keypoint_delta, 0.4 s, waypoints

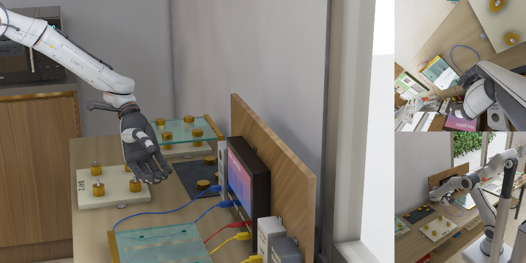R -145 644 1562, 48 2 -88, -1 100 2, 62, tips 21 25 177, 30 108 178, 6 108 177, -18 109 173, -39 112 155. Base. Camera 829, -1 34 94, 100 3 0

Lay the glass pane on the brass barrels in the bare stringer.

R520551458467502486443491477t500500500i500500500m500499500r500500500l500501500 B500500500
